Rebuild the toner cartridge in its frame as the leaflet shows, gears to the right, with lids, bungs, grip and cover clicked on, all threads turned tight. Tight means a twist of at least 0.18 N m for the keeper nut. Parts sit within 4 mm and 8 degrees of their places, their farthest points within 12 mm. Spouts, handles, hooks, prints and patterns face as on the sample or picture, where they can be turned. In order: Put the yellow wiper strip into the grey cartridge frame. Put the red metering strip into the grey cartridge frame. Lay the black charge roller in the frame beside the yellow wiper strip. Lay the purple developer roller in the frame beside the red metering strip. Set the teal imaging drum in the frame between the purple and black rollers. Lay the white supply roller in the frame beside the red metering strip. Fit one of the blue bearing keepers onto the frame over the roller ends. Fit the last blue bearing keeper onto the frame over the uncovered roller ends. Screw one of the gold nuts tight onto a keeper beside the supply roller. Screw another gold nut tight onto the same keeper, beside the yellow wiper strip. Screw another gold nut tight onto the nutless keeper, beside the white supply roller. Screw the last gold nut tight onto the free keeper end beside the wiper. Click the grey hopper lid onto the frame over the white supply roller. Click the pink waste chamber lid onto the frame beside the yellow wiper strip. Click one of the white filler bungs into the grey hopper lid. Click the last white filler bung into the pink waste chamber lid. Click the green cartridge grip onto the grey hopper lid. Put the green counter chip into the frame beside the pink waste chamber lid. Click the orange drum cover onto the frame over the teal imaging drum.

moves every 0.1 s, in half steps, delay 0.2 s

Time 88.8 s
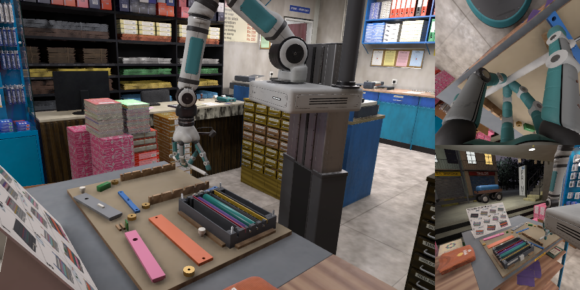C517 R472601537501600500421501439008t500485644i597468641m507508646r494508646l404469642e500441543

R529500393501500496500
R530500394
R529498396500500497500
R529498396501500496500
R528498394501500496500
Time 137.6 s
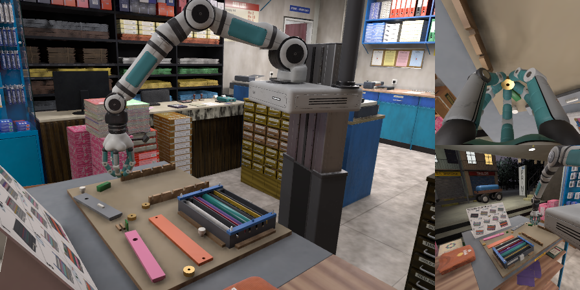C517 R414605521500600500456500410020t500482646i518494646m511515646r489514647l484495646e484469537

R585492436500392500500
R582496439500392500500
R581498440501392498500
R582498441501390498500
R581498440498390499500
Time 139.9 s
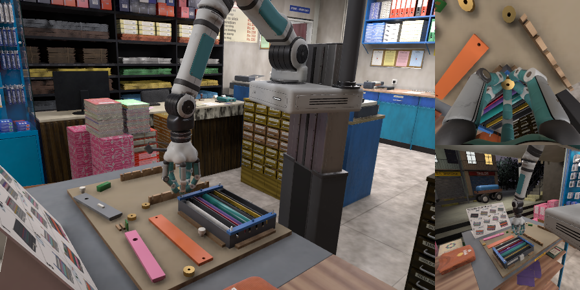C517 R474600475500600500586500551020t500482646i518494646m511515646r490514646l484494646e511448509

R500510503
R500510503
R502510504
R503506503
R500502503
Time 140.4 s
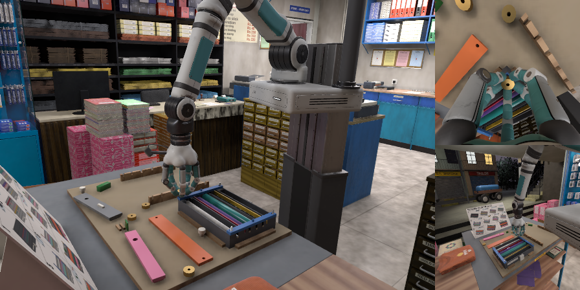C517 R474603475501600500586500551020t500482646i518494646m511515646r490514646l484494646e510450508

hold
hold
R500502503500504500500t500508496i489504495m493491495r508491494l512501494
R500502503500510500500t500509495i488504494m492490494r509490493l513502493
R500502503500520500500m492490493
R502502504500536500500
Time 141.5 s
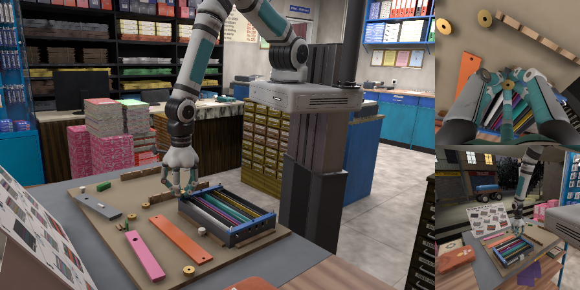C517 R474604475500600500600500506019t500483646i517494646m510515646r489514646l484495646e510451507

R503500503500608500500
R503500503500608500500
R503500503500606500500
R502500501500606500500
R502500501500608500500
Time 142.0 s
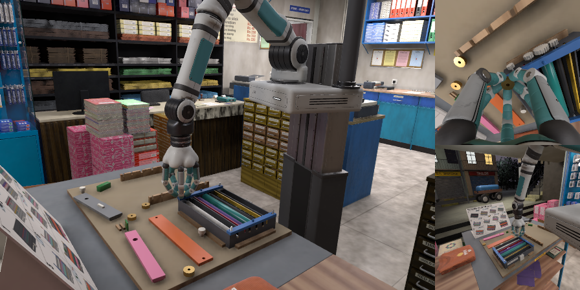C517 R474604475500600500560500420019t500483646i517494646m510515646r490514646l484494646e509451507

R502500501500608500500
R502500501500606500500i489506493
R502500501500606500500
R502500501500608500500
R502500501499608502500
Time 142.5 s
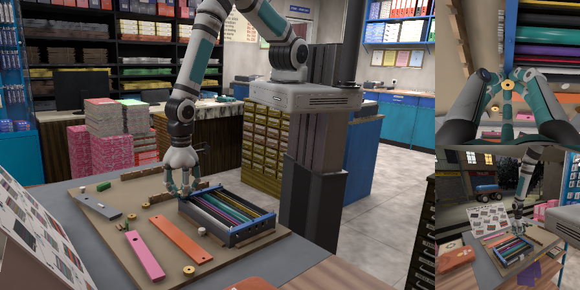C517 R474604476500600500468500405019t500483646i518494646m510515646r490514646l484494646e510451507

R502500501499608502500
R502500501500606500500
R500500500498606499500
R500500500500608500500
R500500500500608500500
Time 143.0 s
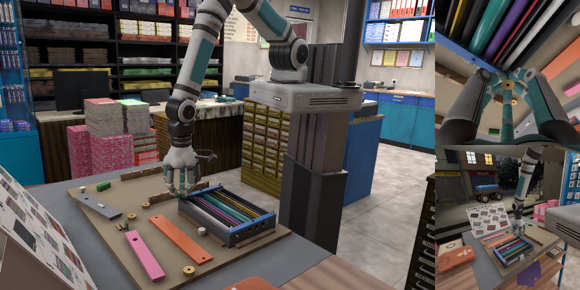C517 R474604476500600500403500474019t500483646i518494646m510515646r489514646l484494646e510451507

R500500500499608502500
R499500502499608502500
R499500502499606502500
R499500502500606500500
R500500503500608500500
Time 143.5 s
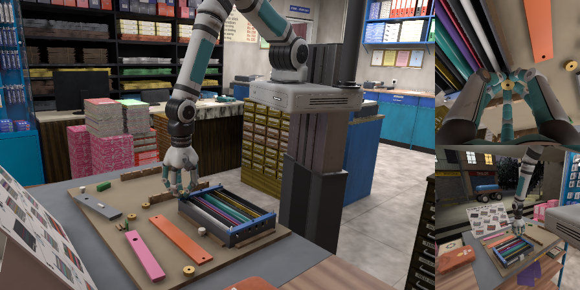C517 R474604475500600500425500566019t500483646i518494645m510515646r489514646l484494646e510451507

R500500503499608502500
R500500503499608502500
R500498503500606500500i489504494m493490494r510490493
R500500503500606500500
R500500503500580500500
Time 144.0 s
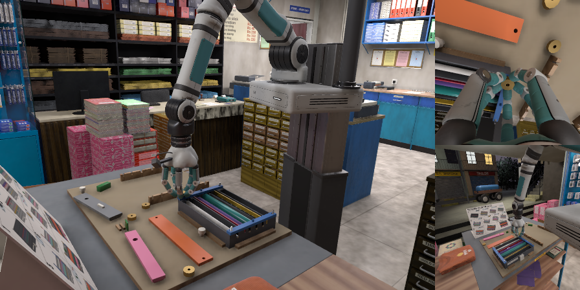C517 R474604475500600500513500599019t500483646i518494645m510515646r489514646l484494646e510451507

R500498503500538500500
hold
hold
R500498503499496502500t500507497i492503496m495493496r507493495l509502495
R500498503499490502500t500502499i498501499m498498499r502498499l503501499
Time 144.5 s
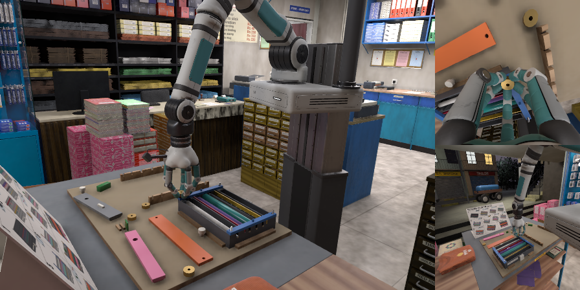C517 R474604475501600500564500577019t500483646i518494646m510515646r489514646l484494646e509451507

R500496503500478500500t500499500i501500500m501500500r500501500l499500500
R500496503500462500500m501500500
R500498503500434500500t500499500i501500500m501501500r500501500
R500498503500408500500l500500499
R500498503499396502500t500498499i502499499m502502499r499502499l498499499
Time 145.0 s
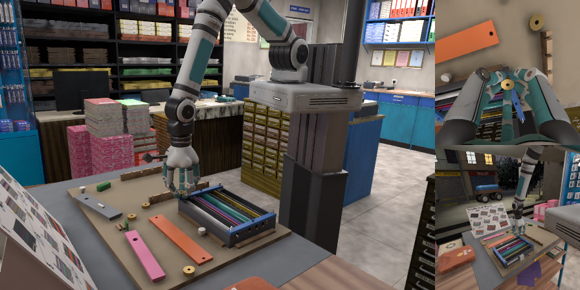C517 R474604475500600500551500586023t500481646i519493646m511516646r488516647l482494647e509451508

R502498504499394502500t500498499
R502496504500394500500i501500500m501501500
R502498504500394500500i499500500
R502498501500396500500i500500501l499500501
R502498501500396500500t500499501r500501501
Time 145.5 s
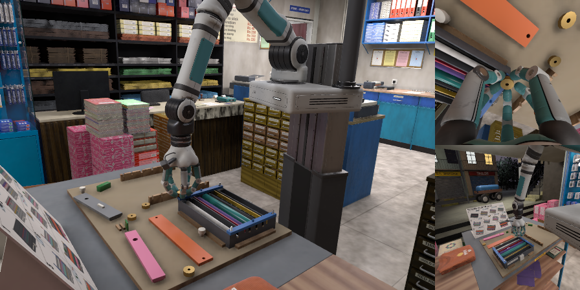C517 R474604476500600500462500592027t500479646i521493645m513518646r487517646l480493646e510451508

R502498501500394500500i501500501m500501501l499500501
R500498503500394500500l499500500
R500498503500394500500t500499500i501500500
R500498503500394500500i501500500
R503498503500394500500
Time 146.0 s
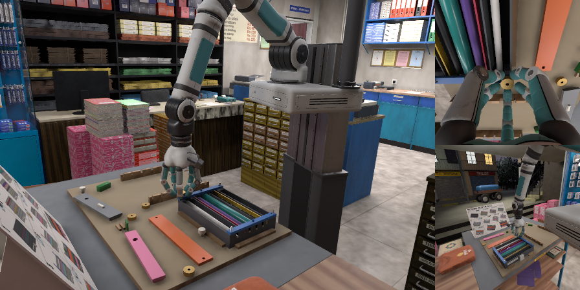C517 R474604475500600500402500520029t500478647i521493646m513518647r487519647l479493647e510451508

R503498503500394500500
R502498501500394500500
R500498503500394500500
R500498503500394500500
R500498503500394500500
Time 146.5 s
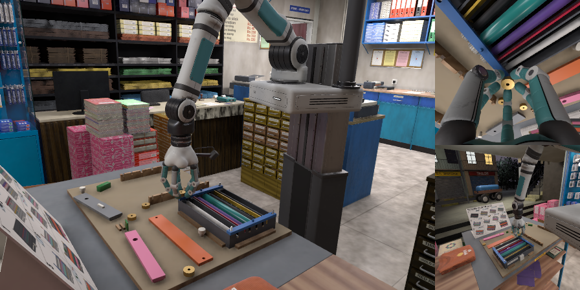C517 R474604475500600500429500430030t500477646i522493646m513519647r487519647l478493646e510451507

R502498501500394500500
R503498503500394500500
R503498503500394500500
R500498503500394500500
R500498503500394500500
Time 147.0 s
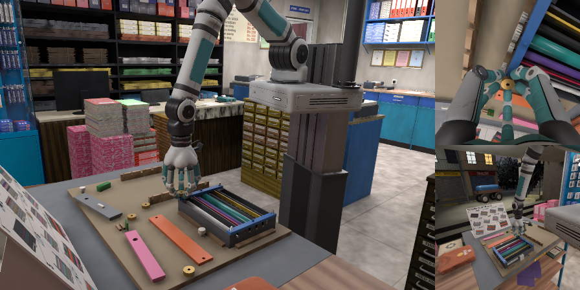C517 R474604475500600500519500402030t500477646i522493646m513519647r487519647l478493646e510451508

R500498503500394500500
R502498501500394500500
R502498501500394500500
R503498503500394500500
R502498504500394500500
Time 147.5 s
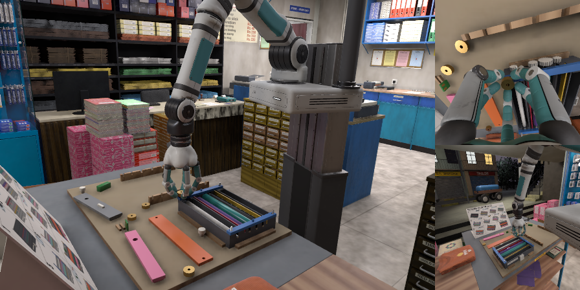C517 R474604476500600500592500461030t500477646i522493646m513519647r487519647l478493646e510451508

R500498503498394499500
R500498503498422499500
R500498503499464502500
hold
R502498501500500500500
